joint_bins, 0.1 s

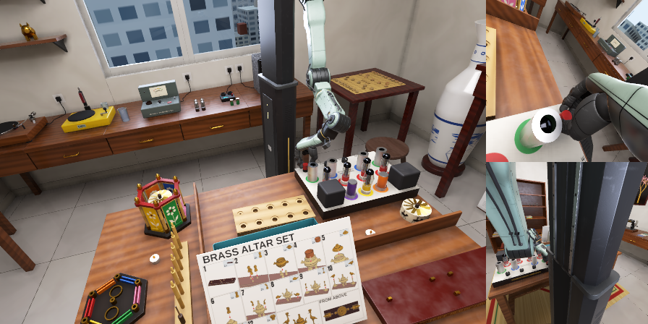R joints 109 21 64 -31 -106 123, -176 -402 95, -1 0 -100, -59 81 0, 15, tips 21 38 149, 30 72 150, 8 71 150, -14 52 67. Torso joints 793. Base. Camera -710 -1263 818, 22 80 -56, 94 -33 -10

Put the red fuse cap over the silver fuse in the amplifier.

128 127 130 128 129 125 4 128 123 129 128 132 129 128 130 129 128 128 128 128 128 128 128
